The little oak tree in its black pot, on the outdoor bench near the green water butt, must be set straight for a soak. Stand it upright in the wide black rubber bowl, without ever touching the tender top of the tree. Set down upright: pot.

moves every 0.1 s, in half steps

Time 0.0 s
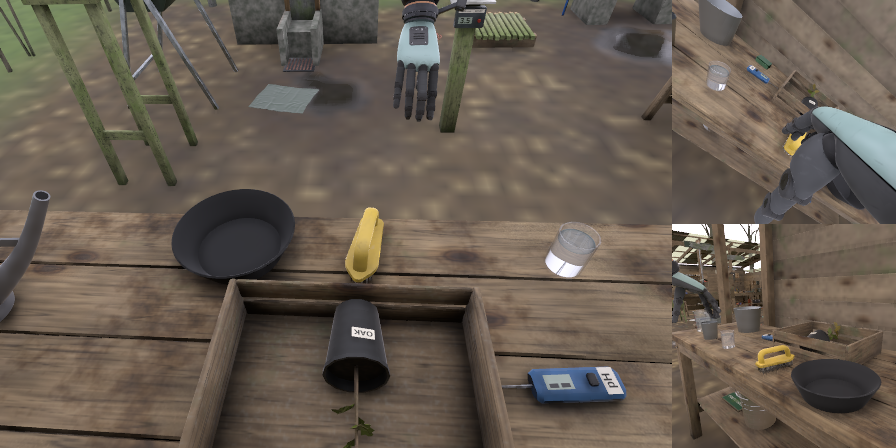C546 R541604436500600500494500400096t515488623i526605624m505606625r484606622l460602603e539574543

hold
Rt500499500i500502499
Rt500492497i501510495m500506497r500503499l500501500
Rt500483491i502522487m500511493r499509495l499506496
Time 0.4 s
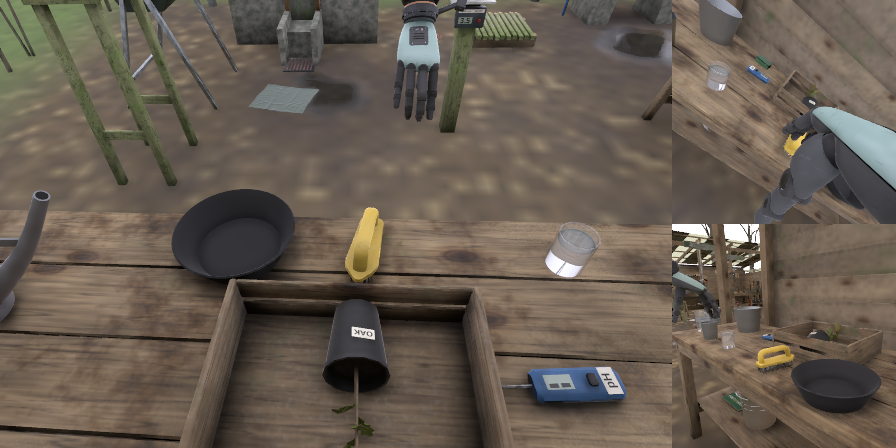C546 R541604436500600500494500400096t515486622i526606624m505608625r484607622l460602603e539574543

Rt500479487i503524484m500519487r498518488l497513490
Rt500483488i502519483m500518486r498519486l495520482
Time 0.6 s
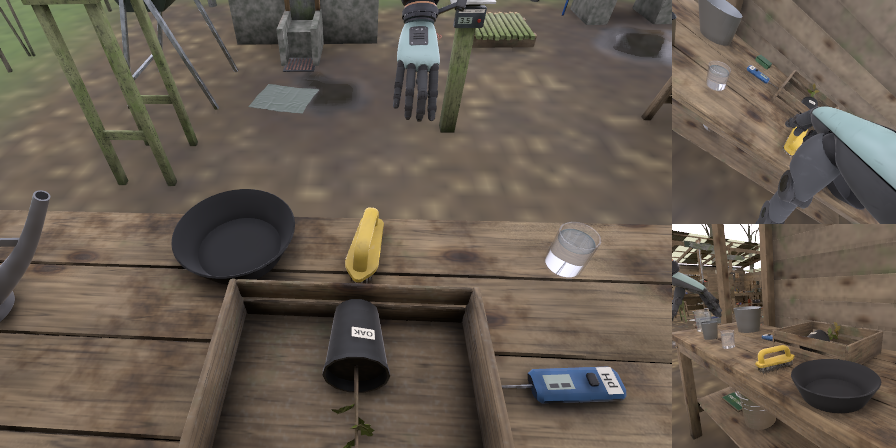C546 R541604436500600500494500400096t515472615i528624615m505618618r483616616l459607600e539574543

Rt500490492r498517486
Rm500509492
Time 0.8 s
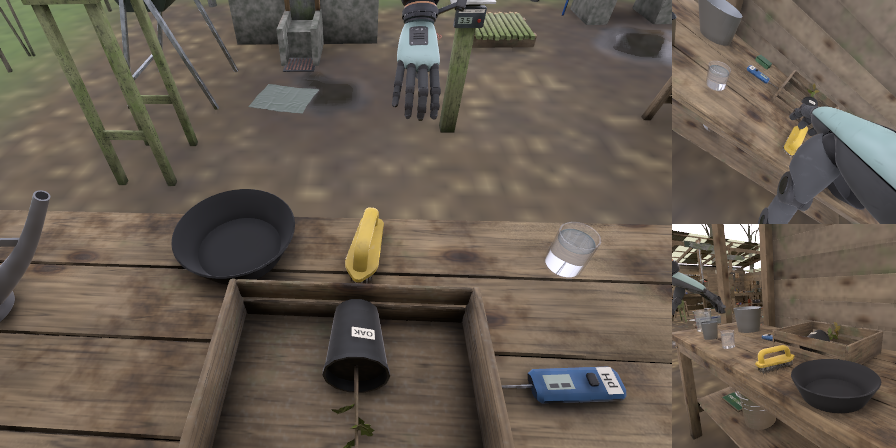C546 R541604436500600500494500400096t515464609i529631606m505628610r482628607l456619589e539574543

Rm500505496
Rl499504495
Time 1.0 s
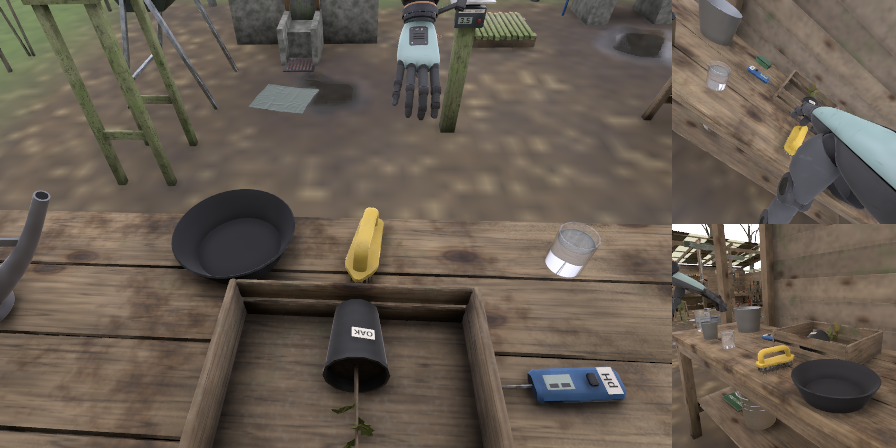C546 R541604436500600500494500400096t515463608i529632604m505633606r481633603l456621587e539574543

B500497500
Rr500500499l499503496 B500487500
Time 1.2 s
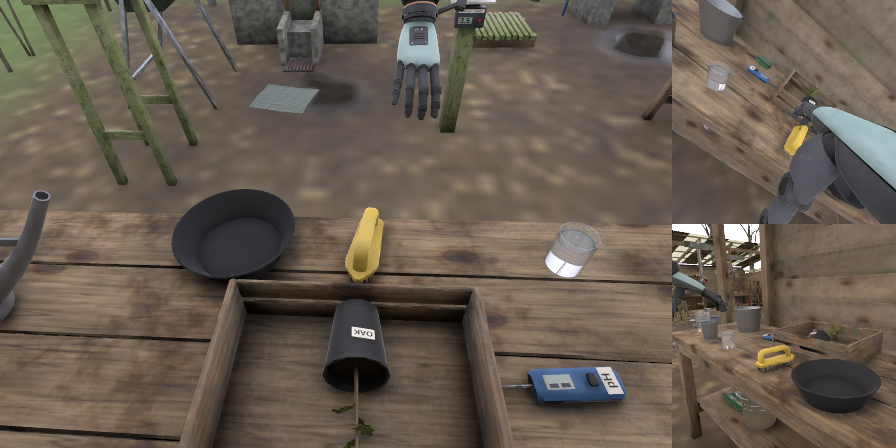C546 R541604436500600500494500400096t515464608i529632604m505633606r481633602l455624583e539574543

B500472500
B500458499
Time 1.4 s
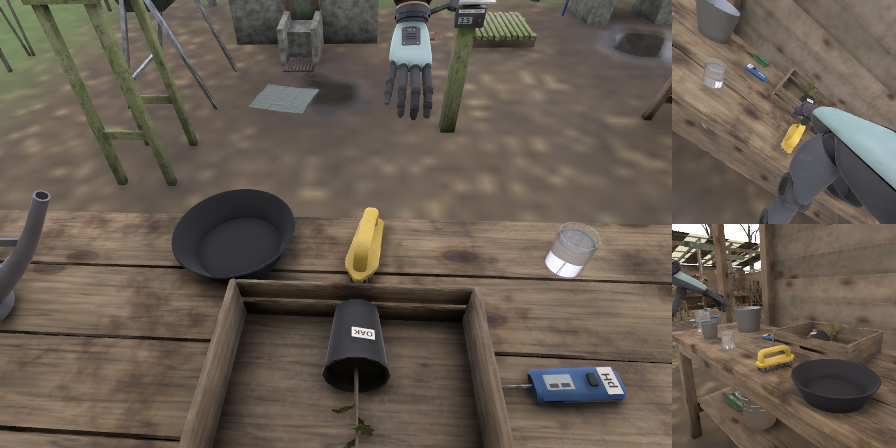C546 R535604436500600500494500400096t515464608i529632604m505633606r481633602l455625582e533574543

B500449499
B500447499
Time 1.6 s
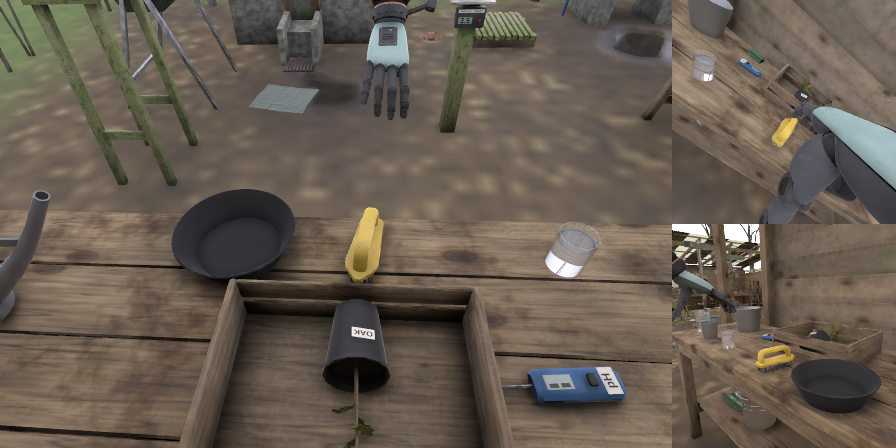C546 R524604437500600500494500400096t515464608i529632604m505633606r481633601l455625582e522574544

B500452499
B500463500
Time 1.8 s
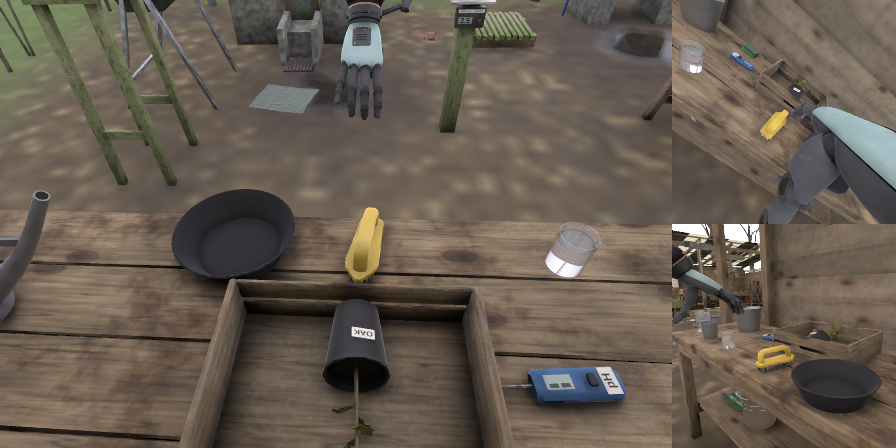C546 R512604438500600500493500400096t515464608i529632604m505633606r481633601l455625582e511574544

B500479500
hold
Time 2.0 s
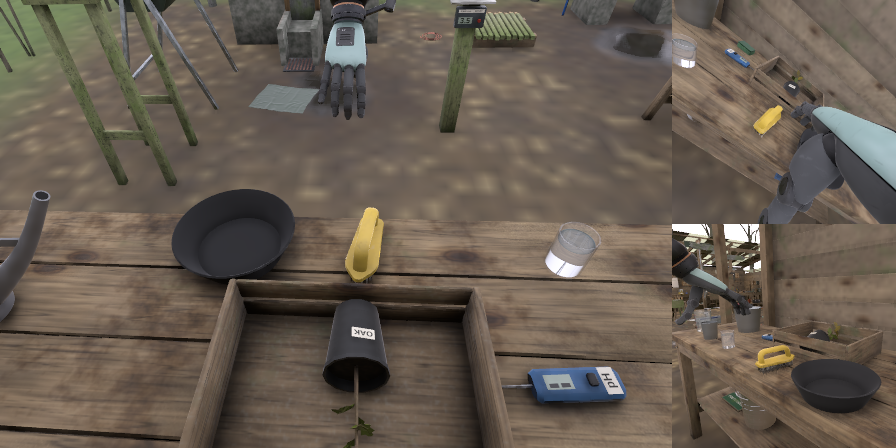C546 R507604438500600500493500400096t515464608i529632604m505633606r481633601l455625582e506574545

hold
hold
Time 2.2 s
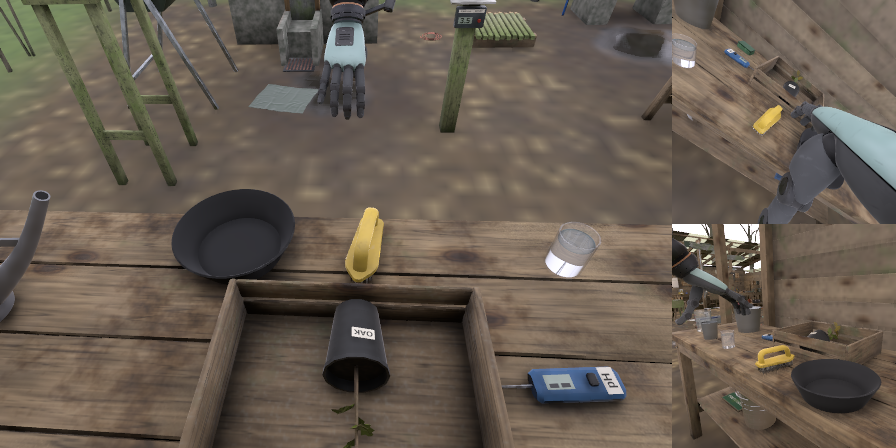C546 R507604438500600500493500400096t515464608i529632604m505633606r481633601l455625582e506574545

hold
hold
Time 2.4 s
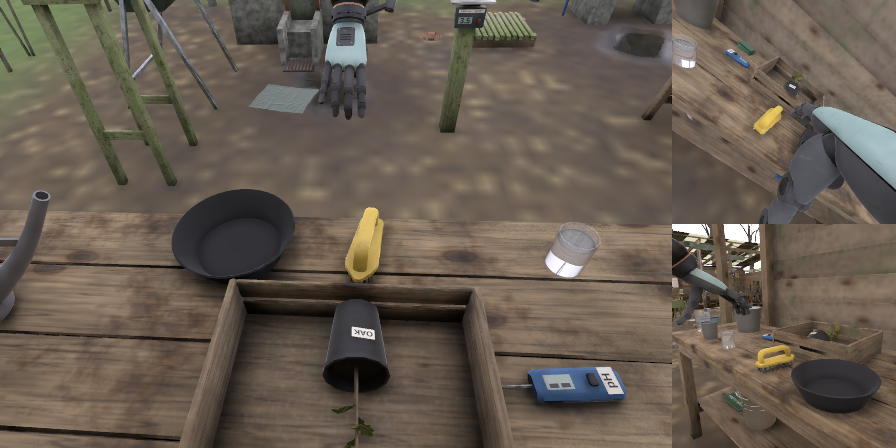C546 R508604438500600500493500400096t515464608i529632604m505633606r481633601l455625582e506574545

hold
R503498480496490508500t500500499i500497503m500496503r500497503l501497504
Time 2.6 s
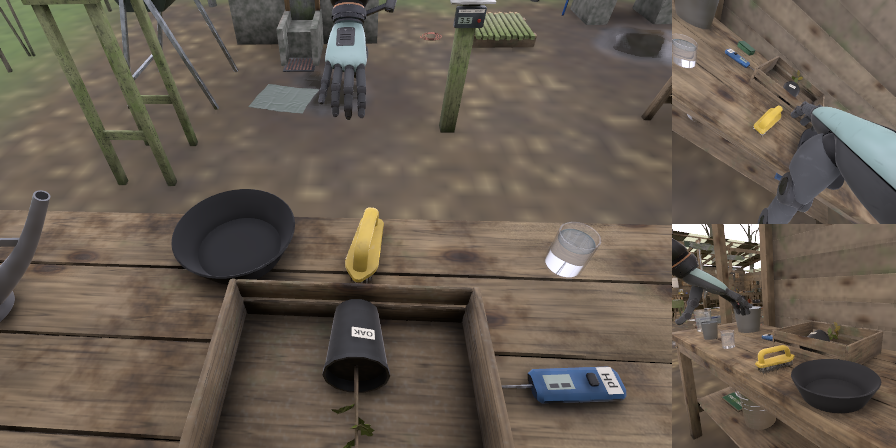C546 R507604438499600500494500400096t515464608i529632604m505633606r481633602l455625582e506574545

R507496458493480516500t500504501i499494506m500493506r501494506l501494507
R506492434489472523500t500507505i499491508m500490508r501491509l502492509
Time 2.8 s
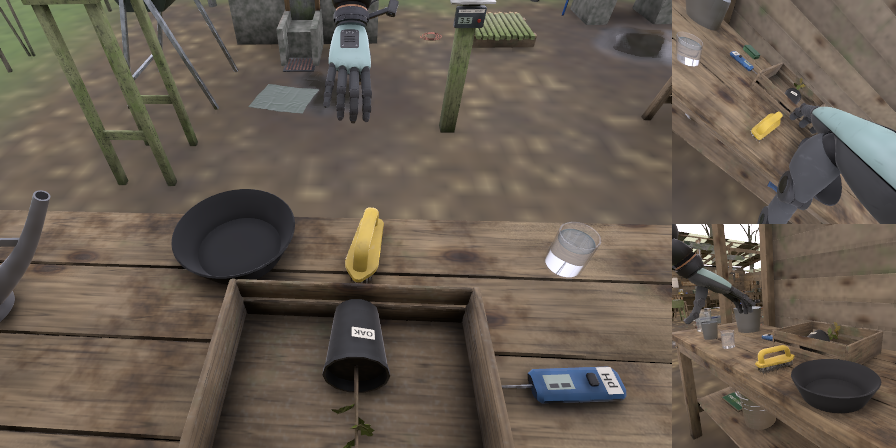C546 R508603432492600496504496400096t515466609i528628609m505628610r482628606l456621587e506574541

R505490418486464529500t500510509i499490509m500490509r501490509l502491509
R506490406486460533500t500511508i499489509m500489509r501489508l502492508
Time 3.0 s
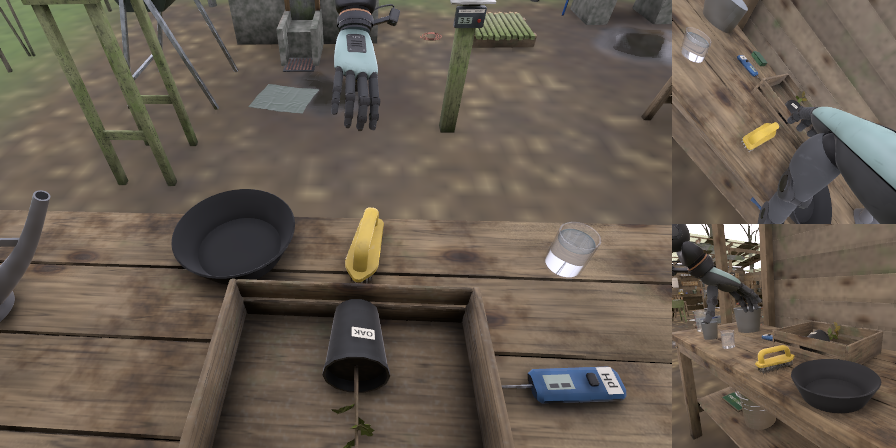C546 R508602422481598489519492402096t515472615i528622614m505622616r482622612l457615593e507574535

R506490400484458537500t500507505i500497502m500499500r501494504l501496504
R506490398484458537500t500511506i500495502m500498500r500496503l501497503
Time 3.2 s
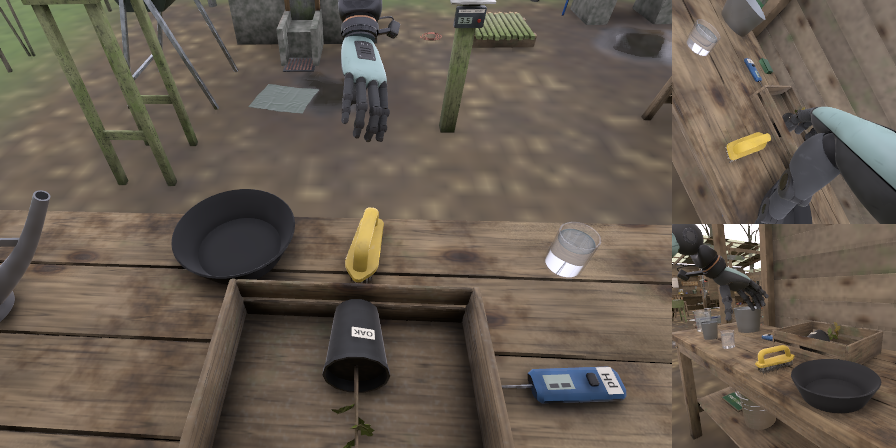C546 R508601410470593479536491407096t515477618i527618617m505619617r483617615l458612596e507574527

R504490398486460539500t500496498i500496502m500497502
R505490394486460539500t500497498m500496503r500497502l501497502
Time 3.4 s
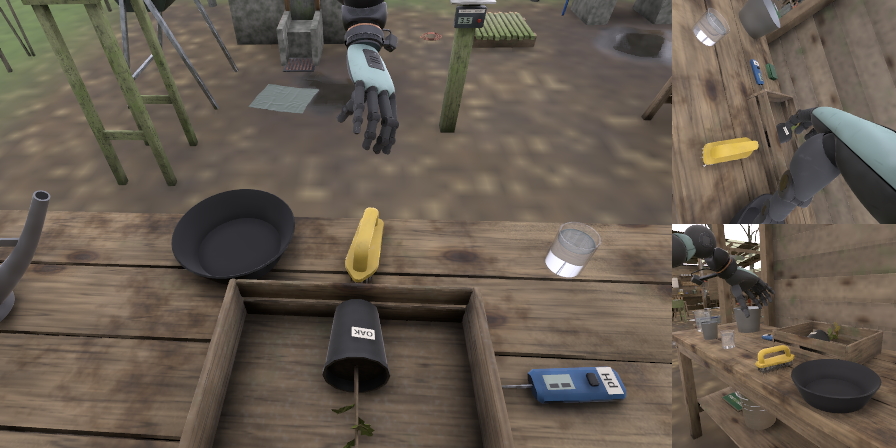C546 R508599398460586469551493414096t515478619i527615618m505617619r483616616l458611597e508573519

R507490394487460539500t500499498i500498502m500496503
R503490392487462541500t500502500
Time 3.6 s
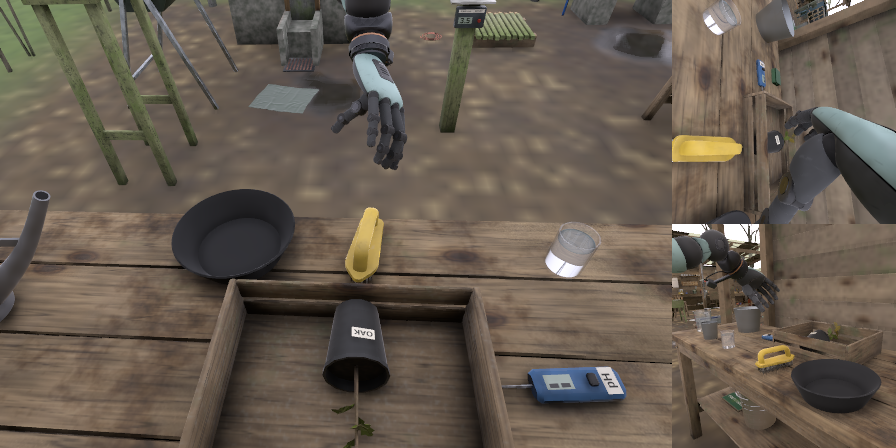C546 R509598386453578459564498423096t515478618i527614619m505615620r483615617l459609598e508572510

R503490390489460541500t500503501i500498500
R503492388491460542500t500514505i499491503m500495501
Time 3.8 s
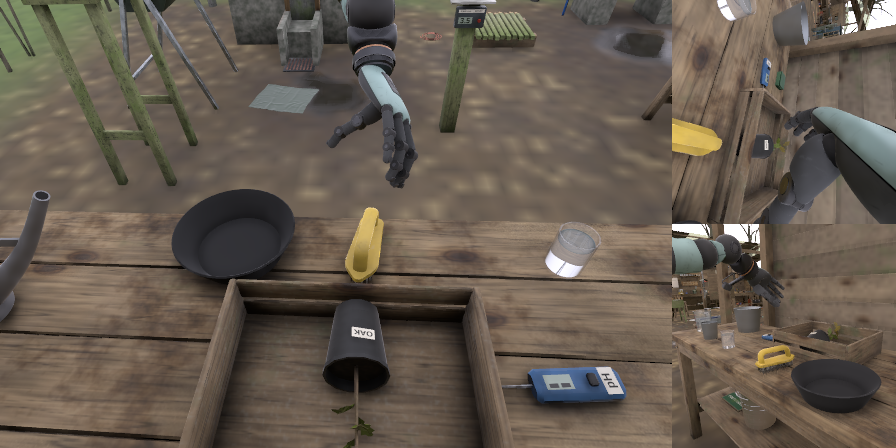C546 R509597373448568449575507434096t515480619i527612620m505614621r483614617l459609598e509568500

R501490386491460542500t500501500i500501500m500501500
R501490384493460542500i500503500m500501500
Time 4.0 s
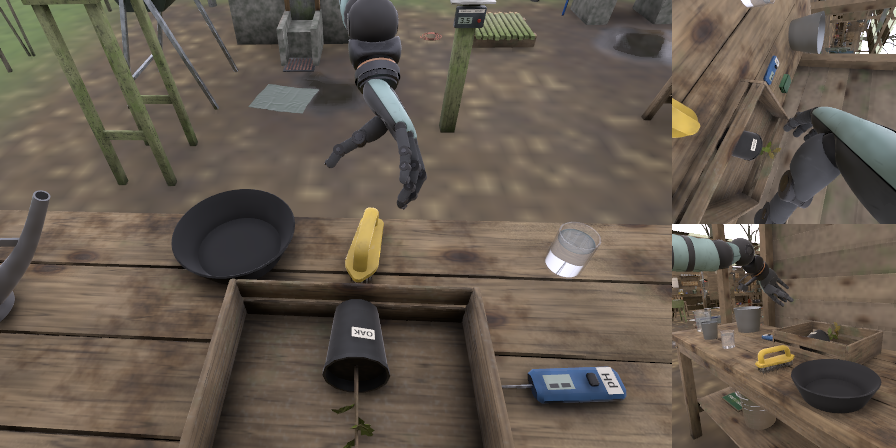C546 R509595360446558439582518445096t515484620i527611621m505613621r483614617l459609598e509564489

R499490386495462540500
R500490400500466532500
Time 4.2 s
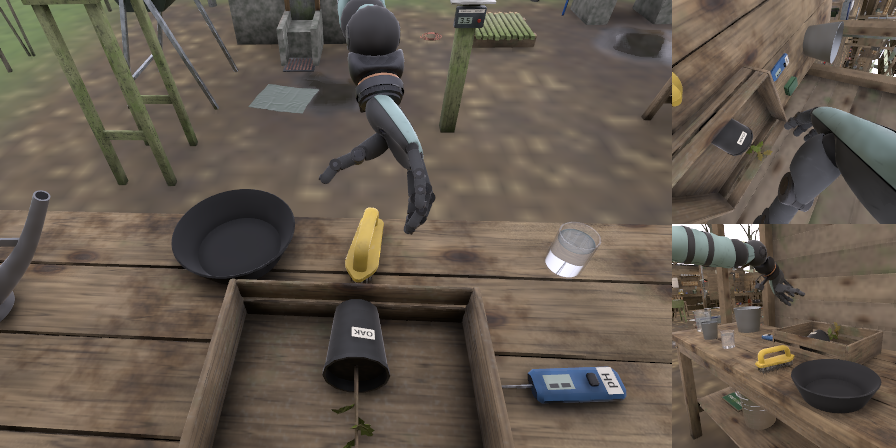C546 R509594347447549431585530456096t515480618i527614620m505614621r483614617l459609598e508557477

R499492418504470526500t500499500
R499494428507474522500
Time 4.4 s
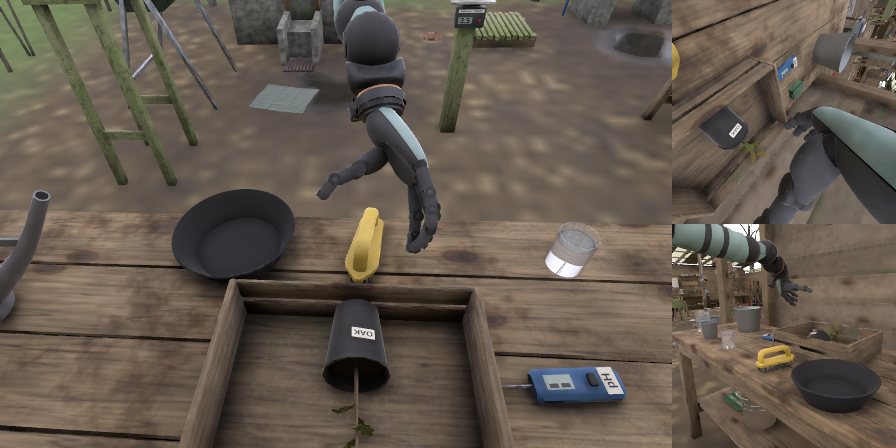C546 R509593339450546426586539466096t515480618i527614620m505614621r483614617l459609598e508548467

R500492442509478517500
R499490458511482513500
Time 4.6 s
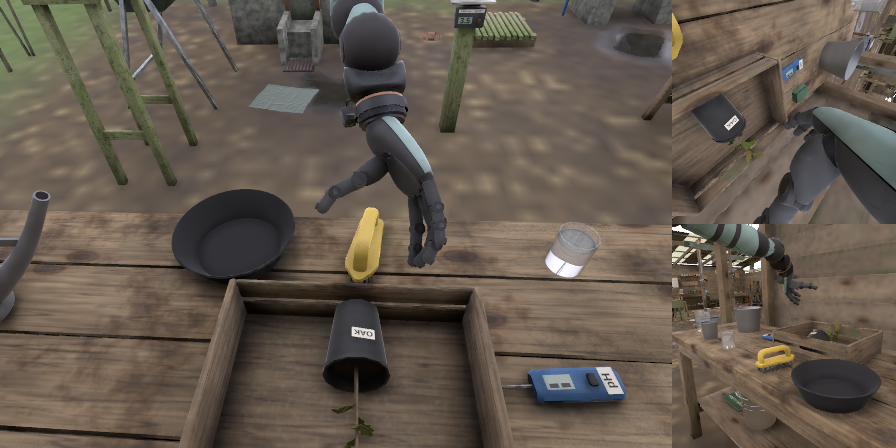C546 R509592333453545424585544473096t515480619i527614620m505614621r483614617l459609598e507538458

R497494480510490507500
R500496494
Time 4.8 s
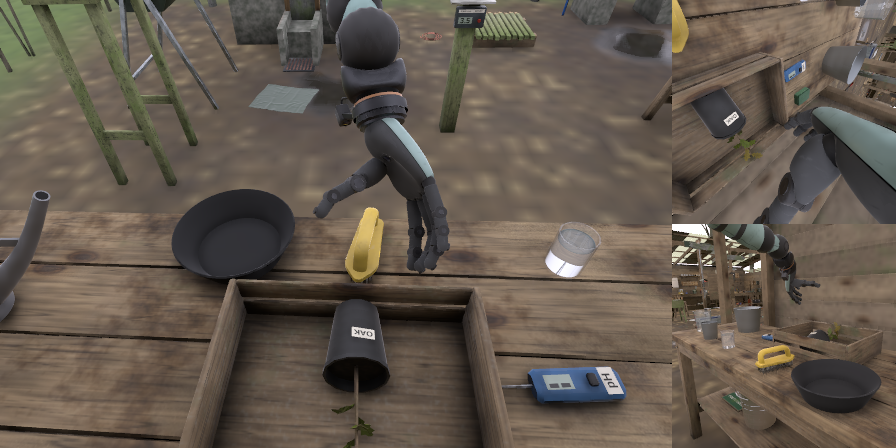C546 R509591330454547424585548478096t515480619i527614620m505614621r483614617l459609598e506530452

hold
hold
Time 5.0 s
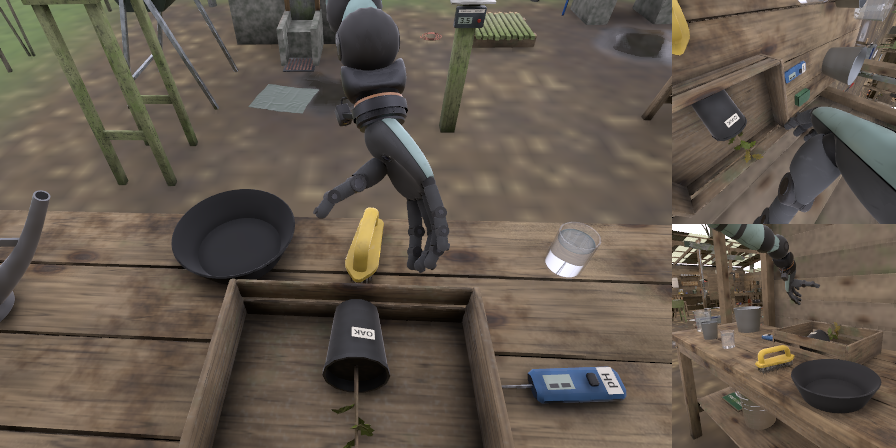C546 R509591331455547424585548478096t515480619i527614620m505614621r483614617l459609598e506529452

hold
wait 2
Re500512502
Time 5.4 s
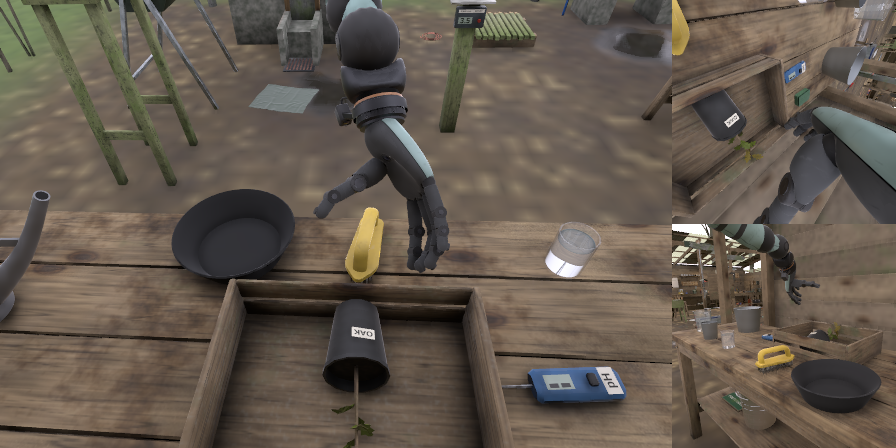C546 R509591331455547424585548478096t515480619i527614620m505614621r483614617l459609598e506529452

hold
Re500520504
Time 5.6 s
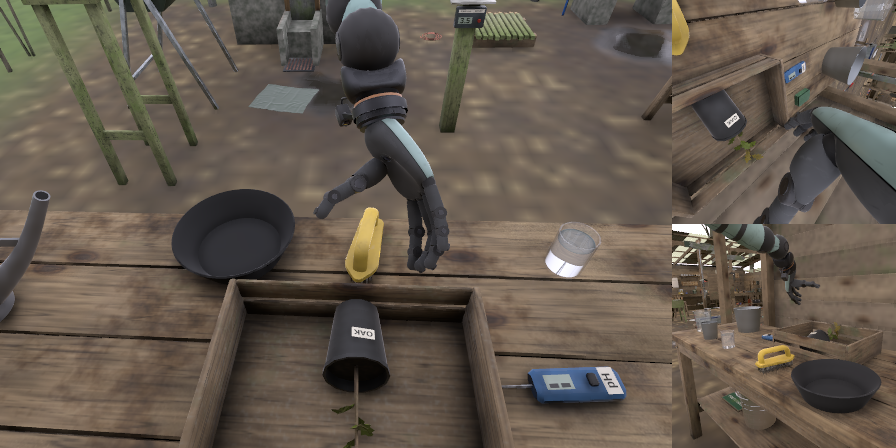C546 R509591331455547424585548478096t515480619i527614620m505614621r483614617l459609598e506531452

Re500524506
Re500526506
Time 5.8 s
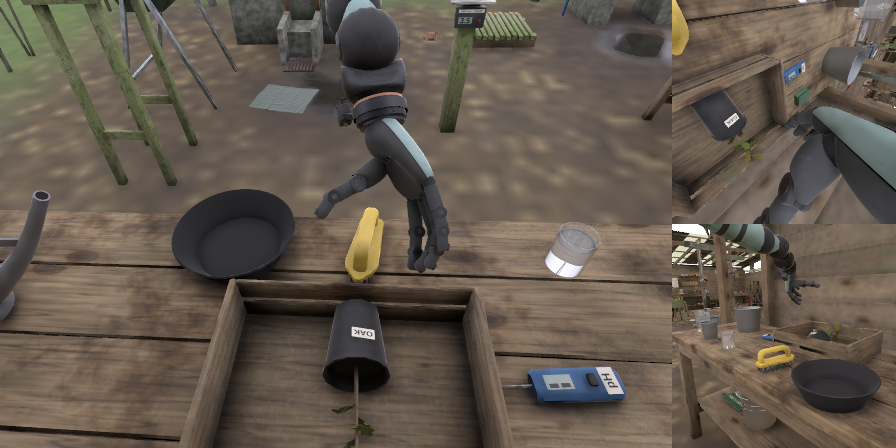C546 R509591331455547424585548478096t515480619i527614620m505614621r483614617l459609598e506533453

Re500524504
Re500526504
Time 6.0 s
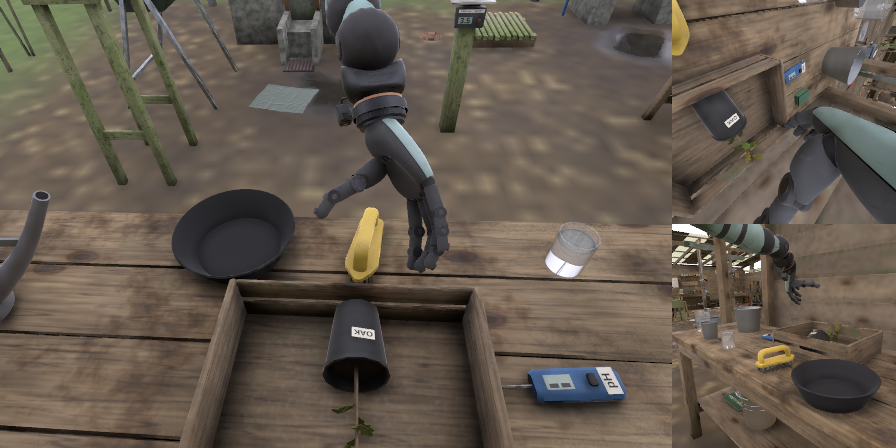C546 R509591331455547424585548478096t515480619i527614620m505614621r483614617l459609598e506536454

Re500528504
Re500530504
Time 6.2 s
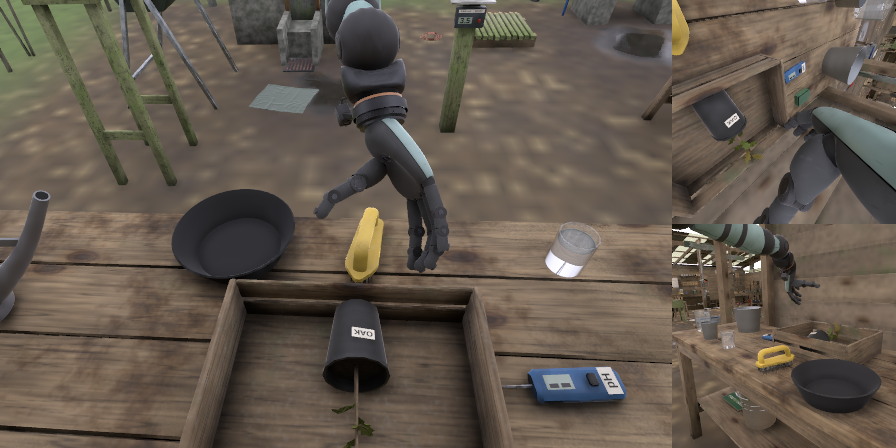C546 R509591331455547424585548478096t515480619i527614620m505614621r483614617l459609598e506539454

R500498500e500532504
Re500532502
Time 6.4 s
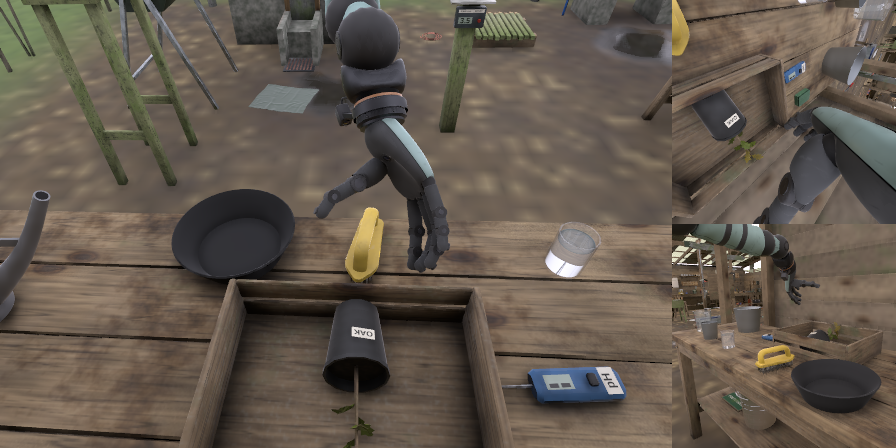C546 R509591331455547424585548478096t515480619i527614620m505614621r483614617l459609598e506543455

Re498532502
Re498534500
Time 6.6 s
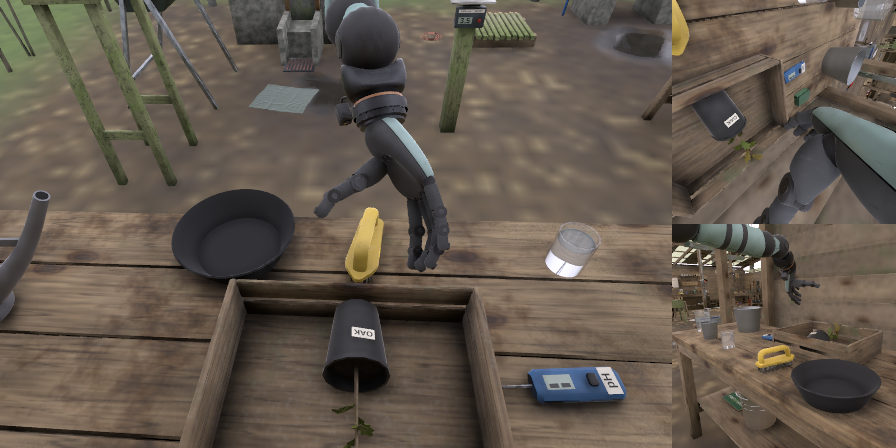C546 R509591331455547424585548478096t515480619i527614620m505614621r483614617l459609598e506546455

Re498534500
Re498534500
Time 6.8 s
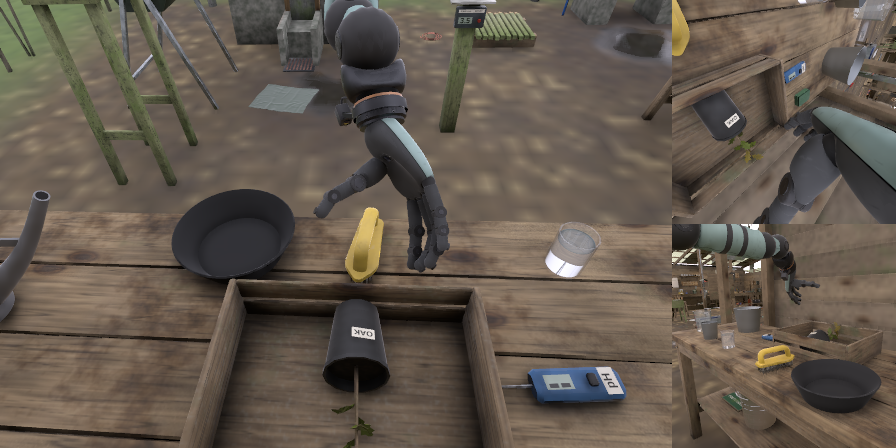C546 R509591331455547424585548478096t515480619i527614620m505614621r483614617l459609598e506550455

Re498534498
Re498534498
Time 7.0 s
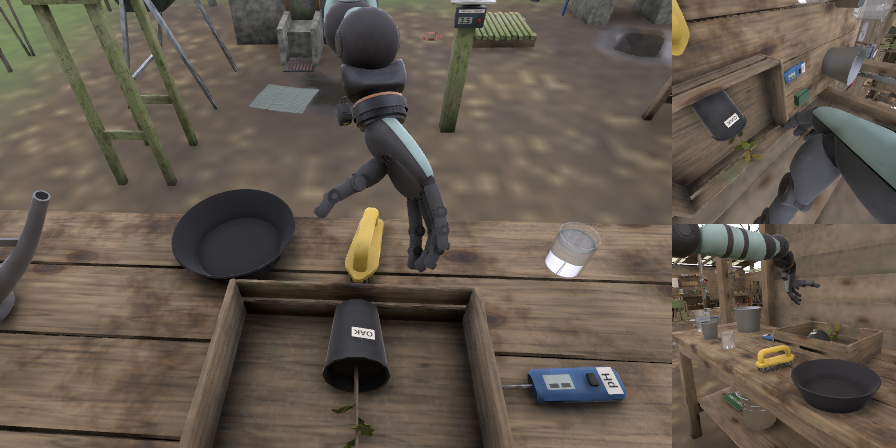C546 R509591331455547424585548478096t515480619i527614620m505614621r483614617l459609598e506554455

Re498534496
Re498534496
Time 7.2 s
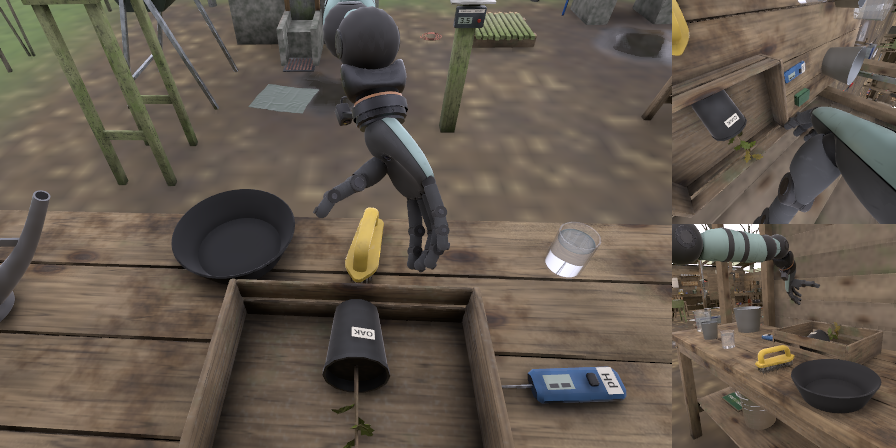C546 R509591331455547424585548478096t515480619i527614620m505614621r483614617l459609598e505558454

Re498532494
Re498530494
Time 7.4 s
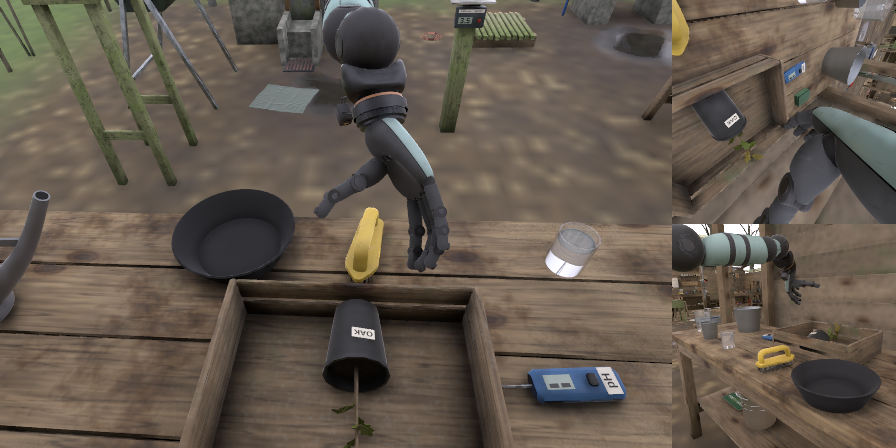C546 R509591331455547424585548478096t515480619i527614620m505614621r483614617l459609598e505561454

Re498530494
Re497530492
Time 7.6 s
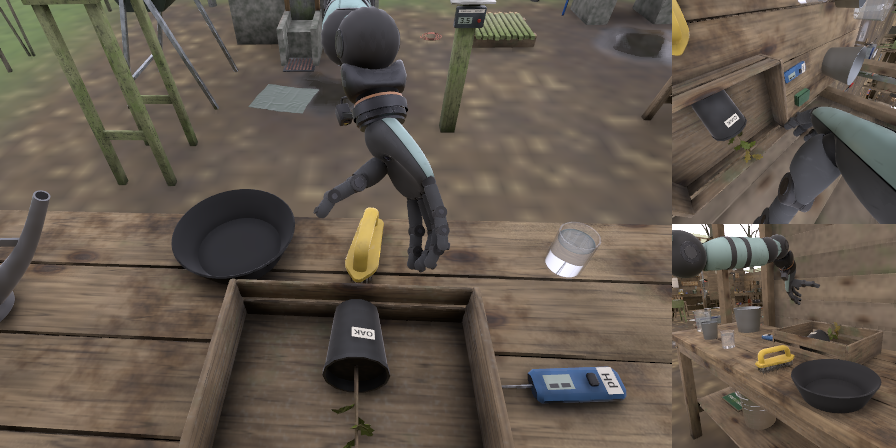C546 R509591331455547424585548478096t515480619i527614620m505614621r483614617l459609598e505565453

Re497530492
Re497528492
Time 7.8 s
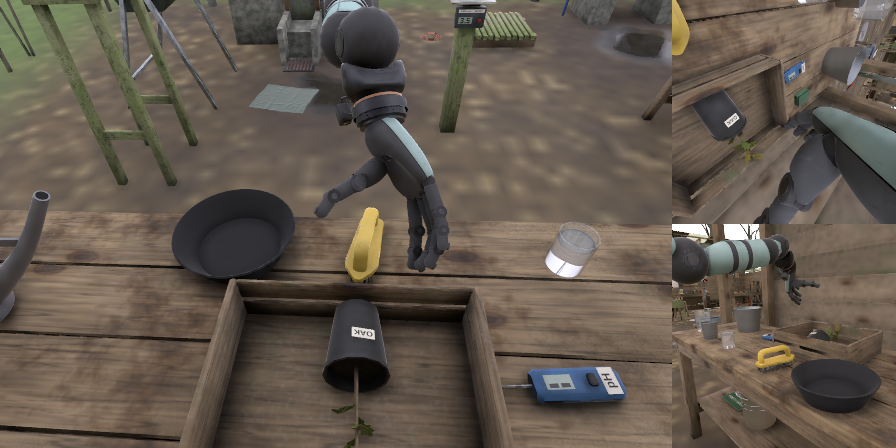C546 R509591331455547424585548478096t515480619i527614620m505614621r483614617l459609598e505568452

Re497526492
Re497524490
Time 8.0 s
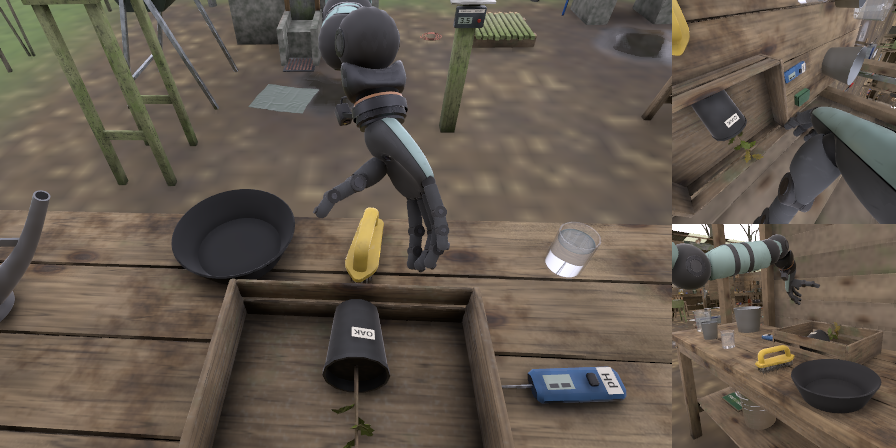C546 R509591331455547424585548478096t515480619i527614620m505614621r483614617l459609598e504571451

Re497524490
Re497524490
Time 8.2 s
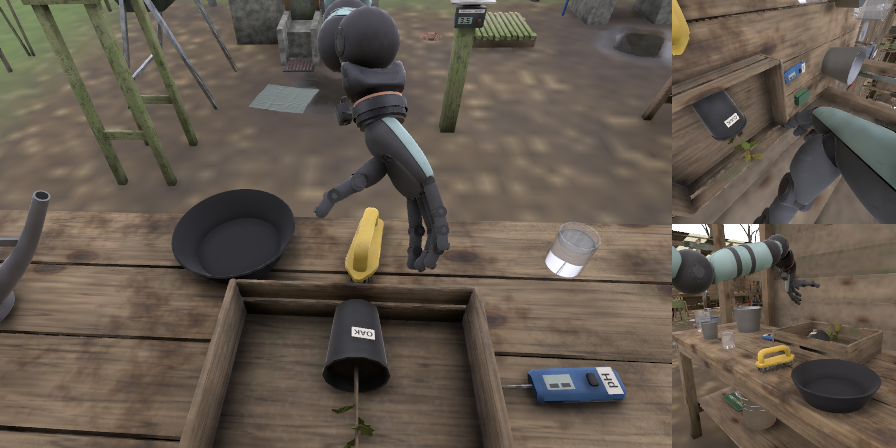C546 R509591331455547424585548478096t515480619i527614620m505614621r483614617l459609598e504574450

Re497522490
Re497520490
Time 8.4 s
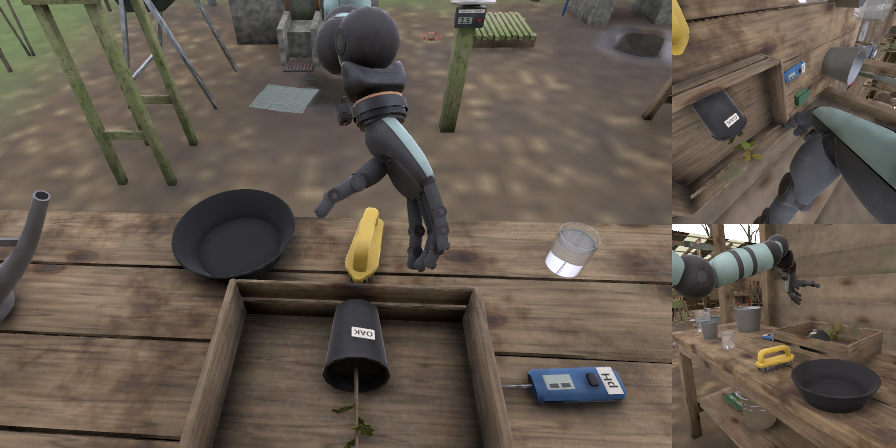C546 R509591331454547424585548478096t515480619i527614620m505614621r483614617l459609598e504577449

Re497518490
Re495516490
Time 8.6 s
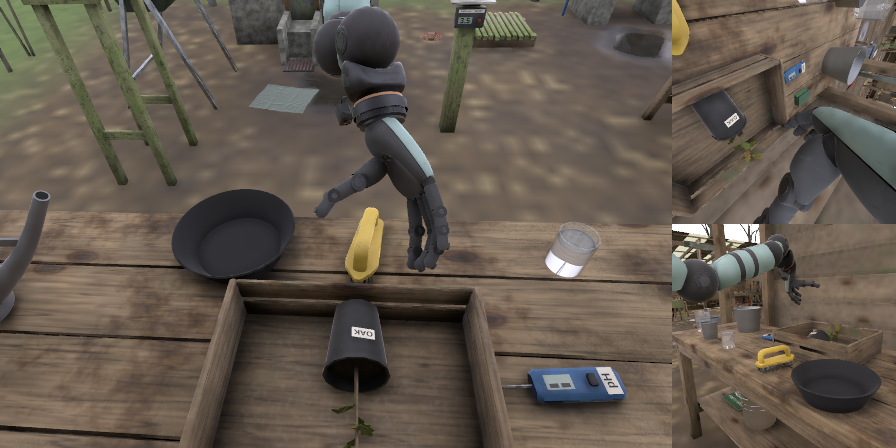C546 R509591331454547424585548478096t515480619i527614620m505614621r483614617l459609598e503579448

Re495516490
Re495516490
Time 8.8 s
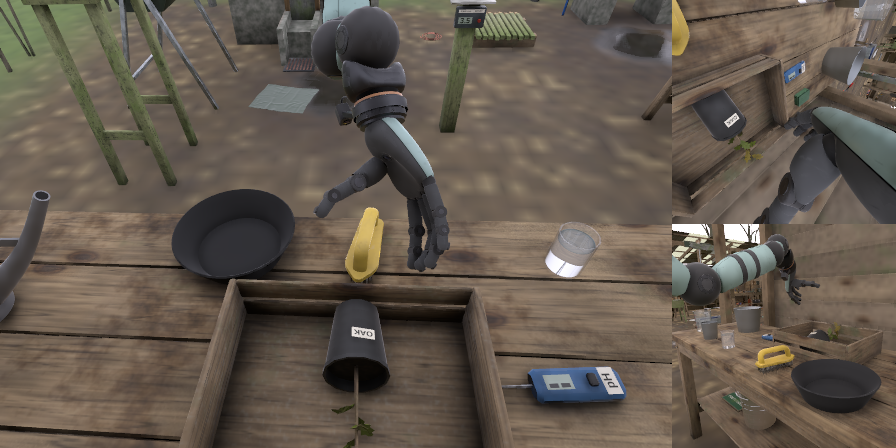C546 R509591331455547424585548478096t515480619i527614620m505614621r483614617l459609598e503581447

Re495514490
Re495512490
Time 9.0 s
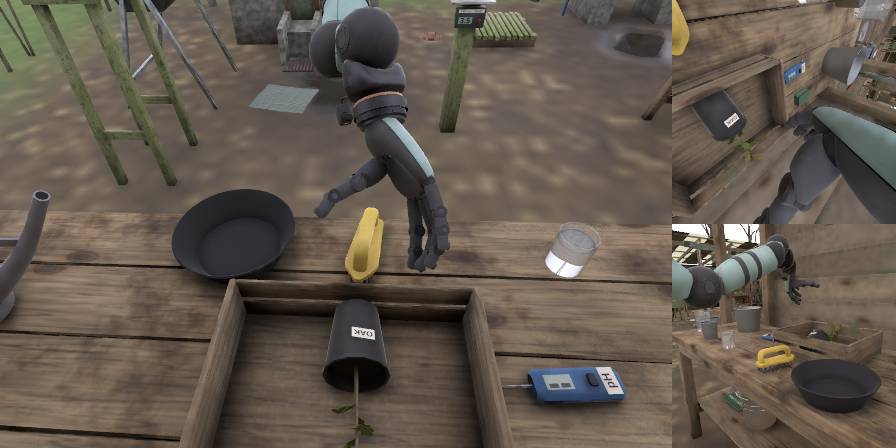C546 R509591331455547424585548478096t515480619i527614620m505614621r483614617l459609598e502582446

Re495512490
Re495512490
